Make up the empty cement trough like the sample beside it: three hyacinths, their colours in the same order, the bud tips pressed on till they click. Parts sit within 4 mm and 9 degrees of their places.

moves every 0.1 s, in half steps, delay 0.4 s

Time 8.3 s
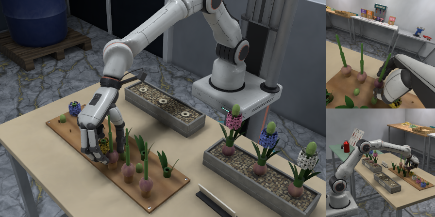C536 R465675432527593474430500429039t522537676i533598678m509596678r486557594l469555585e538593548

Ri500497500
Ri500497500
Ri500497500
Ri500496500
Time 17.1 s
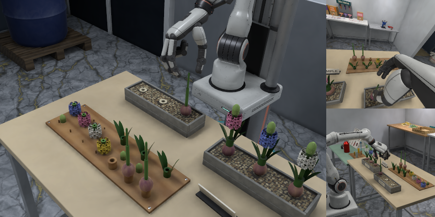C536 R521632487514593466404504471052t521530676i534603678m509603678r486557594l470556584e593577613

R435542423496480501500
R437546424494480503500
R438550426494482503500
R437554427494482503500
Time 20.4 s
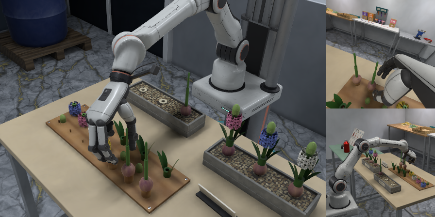C536 R474665423526593474430500428052t521530676i534603678m509603678r486557594l470556584e542593545

R500506503t500499500m500499500r500500501l500500501
R500504503t500503500i500496500m500496500
hold
Ri500496500m500496500
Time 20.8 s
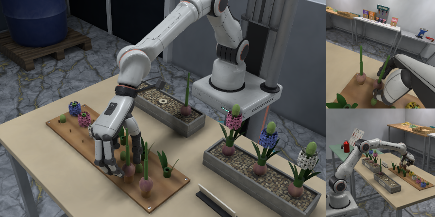C536 R478674419527593474430500428045t522534676i533600678m509600678r486557593l470556584e542594542

Rt500503500i500496500m500496500
Ri500496500m500496500
Rt500503500i500496500m500496500
Rt500498500i500496500m501500500
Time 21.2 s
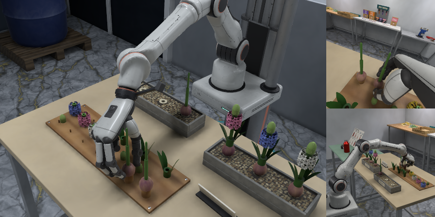C536 R478676419527593474430500428040t522536676i534597678m508597678r486557594l469556585e542595542

Ri500496500
Rt500502500i500499500m500499500
Rt500510499i499499499m500496499r500501497l501500498
Rt501511498i499498499m500495499r500500496l501501496
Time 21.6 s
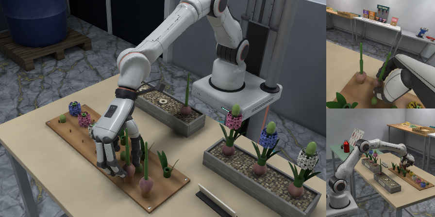C536 R478676419527593474430500428034t522537676i534593678m508593678r486557594l469556585e542594542

R501496501r500500496
R501488501t500509498i500495499m499495498r500500496l501501496
R500474503t500509498m499494498r500500496l501501497
R500452503t500510498i499494499m500493498r500501496l501501497
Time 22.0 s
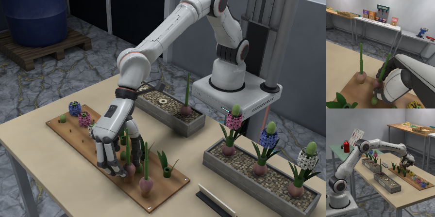C536 R478676419527593474430500428034t522536676i534590678m509592678r486557594l470556585e542594542

R500434506t501511498r500501496l500501497
R503420523r499501496l500500497
R508414544500502500500t501513497i499494498r499501496l500501497
R515426568t501514497i499493498m499492497r499501497l500501497
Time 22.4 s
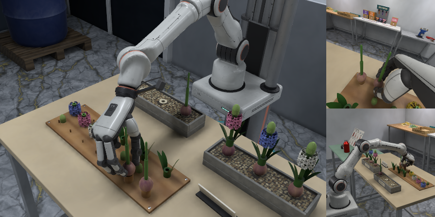C536 R478674419527593474430500428031t522539676i534591678m509592678r486557588l470557579e543594543

R518446585500502500500t501515497i499492498r500502497
R517466597501502499500t501515496l500501498
R520482603501502499500r500502499
R521492604501502499500m500492497r499502499
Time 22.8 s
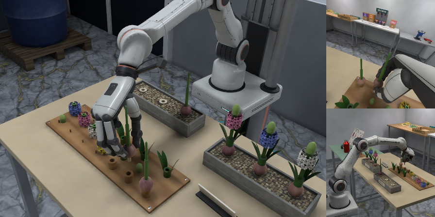C536 R479657423527593473430500429031t522539676i533590678m509592678r486558582l470558575e546589548

R521498604503502500500
R521504604504502499500
R521510604503502497500
R521514604501502499500
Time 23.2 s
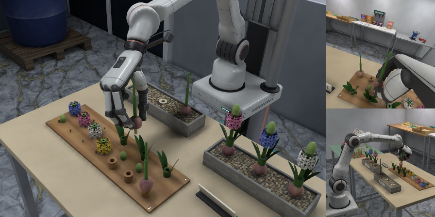C536 R483649443526592472428499431030t522540676i534590678m508591678r486560580l469560572e556579564

R521516604503502500500
R520518600504502499500
R520520597
R518522590
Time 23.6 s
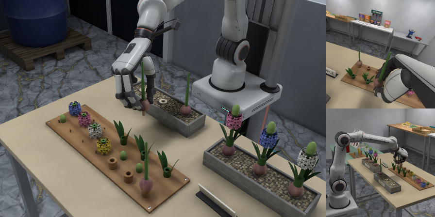C536 R487649465525592471426499433030t522539676i534590678m508591678r485561579l469560572e568573578

R517520575501500499500
R511514552
R506508531504500499500
R502506516
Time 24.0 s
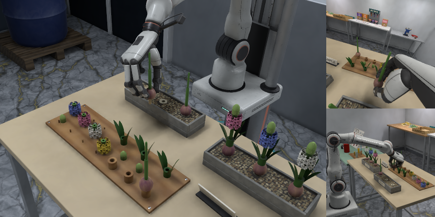C536 R492653487524593471425499434030t522539676i534590678m508591678r485561579l469560572e580572589

hold
hold
hold
hold
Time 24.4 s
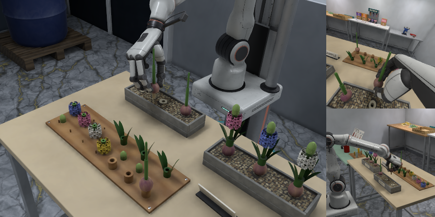C536 R494656499524593471424499435030t522539676i534590678m509591678r485561579l469560572e587573593

hold
hold
hold
hold
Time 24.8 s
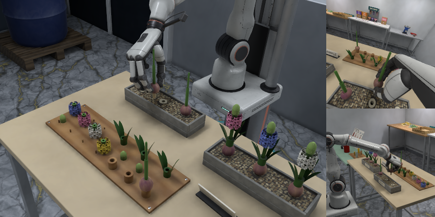C536 R494657500525593472424500435030t522539676i534590678m509591678r485561579l469560572e587573593

R500500500
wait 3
R507500507
R516502515499500501500
R526504525
R532508531500500503500
R532518531500500503500
R527526527500500503500
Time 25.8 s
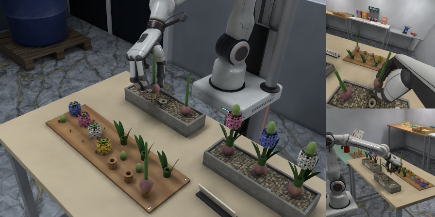C536 R494657500525593472424500435030t522539676i534590678m509591678r485561579l469560572e587573593

R517528517
R507526507
R501522501
R500518500
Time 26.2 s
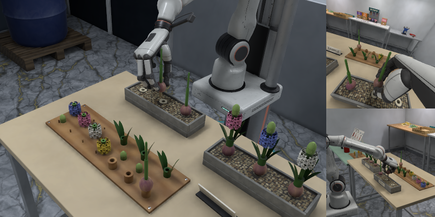C536 R500659505523593471424498435030t522539676i534590678m509591678r485561579l469560572e595574597

R500520500t500514496i499492497
R500524500
R500524503
R501520501
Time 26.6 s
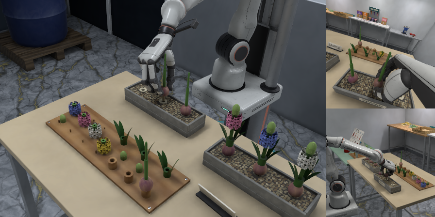C536 R503666508522593471424498435030t522539676i534590678m509591678r485561579l469560572e597574598

R500514500
R500510500
hold
hold
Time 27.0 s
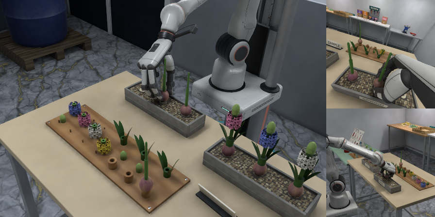C536 R503670508522593471424498435030t521539676i534590677m509591678r485561579l469560572e595574597

R501502501t500507499i499496499m500496499
R501500501t499500500i500499500m500499500
Rt500499500i500501500m500501500
Rt500499500i500502500m500502500
Rt500498500i500502500m500502500
Rt500497500i500503500m500503500
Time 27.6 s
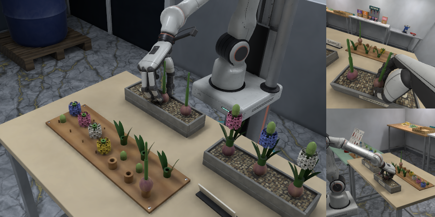C536 R503672508522593471424498435031t521539676i534590678m509591678r485561579l469560572e594574597

Rt500497500i500503500m500503500
Rt500499500
R500496500i500503500m500503500r500499502l500500503
R500486500i500503500r500497509l501497507
R500474500t500498500i500504500m500503500r501498506l501495507
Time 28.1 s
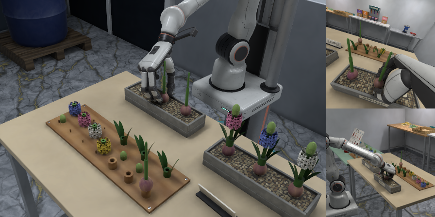C536 R503672508522593471424498435038t521535676i534594678m509595678r485561579l469560572e594574597

R500450497t500495500i500506500m500505500r501496506l501497506
R501430490r500497505l500501504
R507424465500498500500l501501504
R511428438r500500503
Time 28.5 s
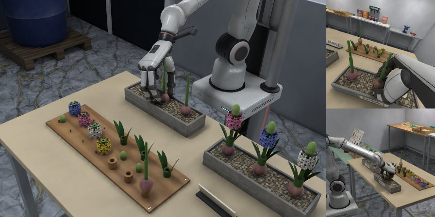C536 R503671508522593471424498435042t521535676i534597678m509598678r486559585l469558577e595574597

R510444415r500501502
R509462402499496499500r500501502l500499501
R504480395499496499500
R500488394499498499500r500501501
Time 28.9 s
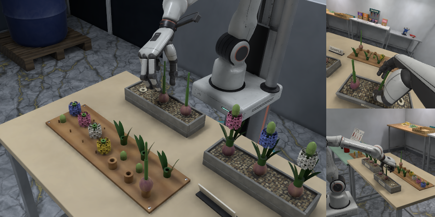C536 R504656503522593471425498434051t521530676i534603678m509603678r486555591l469556583e597575600

R494496394497498500500
R490502395497496500500
R486508394
R480512397496498499500
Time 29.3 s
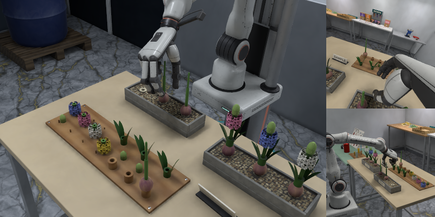C536 R506648481523593473426499433052t521530676i534603678m509603678r486556593l469555584e587573596

R476516398496498499500
R472520400
R468524401497498500500
R462526404
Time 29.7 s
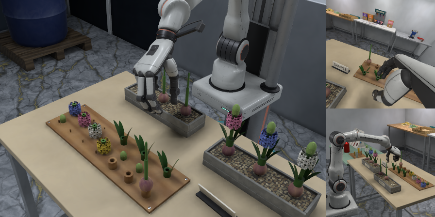C536 R504649457525593474428500431052t521530676i534603678m509603678r486557594l469555584e573573582

R456528407496498499500
R454530413
R455534426496500501500
R462532441
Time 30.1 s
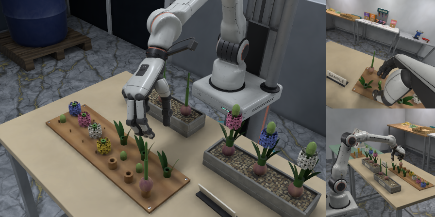C536 R498653437526593475429501429052t521530676i534603678m509603678r486557594l469555584e561578563

R471526464
R483518483
R490508496
hold
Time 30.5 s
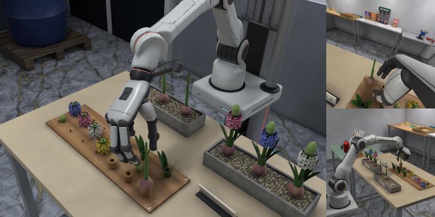C536 R489660418528593476431502428052t521530676i534603678m509603678r486557594l469555584e549589546

hold
hold
hold
hold
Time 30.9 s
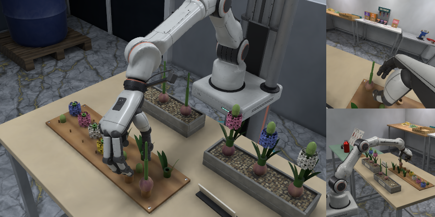C536 R485664412527593475430501428052t521530676i534603678m509603678r486557594l469555584e545594540

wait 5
R507498496
R514500489
R525512477
R531524471t501502501i499498501m500497500
R524538481t501502500i499499500m500499499
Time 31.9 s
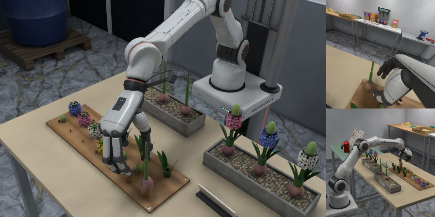C536 R485664412527593474430500428052t521530676i534603678m509603678r486557594l469555584e545594541

R513540493t501507499i499496499m500496499r500500498l501500498
R503532500t500501500i500498500m500499500r499500500l501500500
R501518501t500504500i500497500m500498500r500500499l501500499
R500508503t500499501i501500501m500499501r500500501l500500501
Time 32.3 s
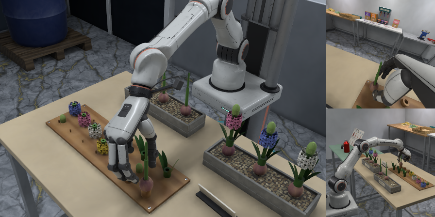C536 R490668407527593474430500428051t521530676i534603678m509602678r486557594l469555584e547596538

R500502503t500503500i500495500m500496500
Rt500503500i500495500m500496500
R500498503t500504500i500494500m500495500
Rt500504500i500495500m500496500
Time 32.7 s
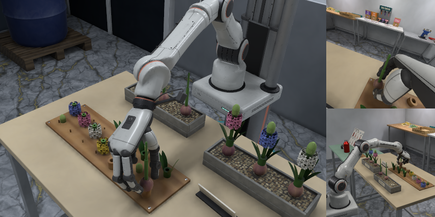C536 R491675406527593474430500428044t522534676i533599678m509600677r486557593l470555584e547597536

Rt499504500i500495500m500495500
Rt499499500i500494500m501500500
Rt500505499i500497499m500498499r500500499
Rt501512497i499496498m500496498r500500496l501501497
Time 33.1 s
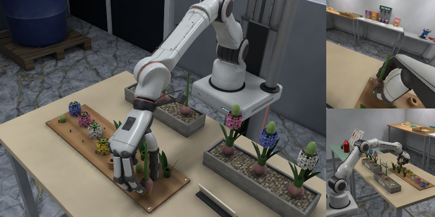C536 R491676406527593474430500428037t522537676i533595678m509596678r486557593l470555584e546597536

Rt502516496i499496498m500494498l501501496
Rt501511498m500496499r500500496
Rt501511498i499494499m500494499r500500496l501501496
R500496503i499493498m500494498r500500496
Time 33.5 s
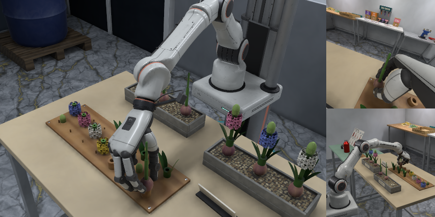C536 R491676406527593474430500429033t521537677i534590679m509593678r486557593l470555584e546597536

R500486503t501512497r500501496l500501497
R500474503r500501496l500501497
R500452503t501513497r499501496l500501497
R499434507r499501496l500501497
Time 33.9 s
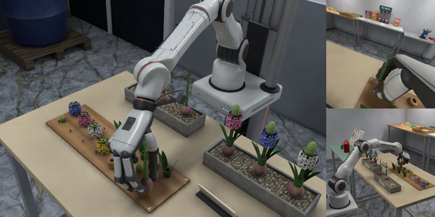C536 R491676406527593474430500429031t522540676i534591678m509593678r486557588l470557580e546597536

R495422528500502500500t502514497m499493498l500501497
R491420552500506500500t502515496i499492498r500502498
R490432577500508500500t502516496m500493497r500502499
R488450592500510500500m500493497r500502499
